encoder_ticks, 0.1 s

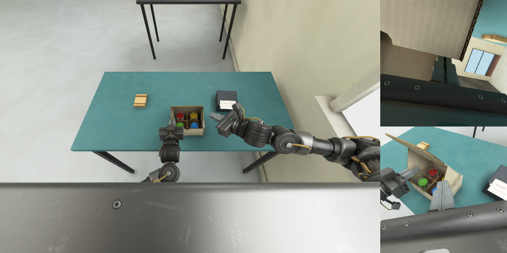R joints 38 48 -78 131 3 -45 48, 467 -103 196, 66 59 -46, 70 -71 10, 0. L joints 5 8 -62 99 65 -23 1, 510 89 99, 97 4 -23, -5 100 -3, 3. Torso joints 816. Base. Head 0 60. Camera 116 -1 715, 50 0 -87, 0 -100 0
2483,2599,1158,3538,2079,1535,2594,0,2108,2135,1345,3178,2785,1784,2058,3,816,0,0,2048,2047,2734

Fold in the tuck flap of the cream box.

2696,2621,1104,3493,1806,1702,2826,4,2109,2135,1345,3174,2781,1782,2063,4,817,0,0,2048,2047,2734
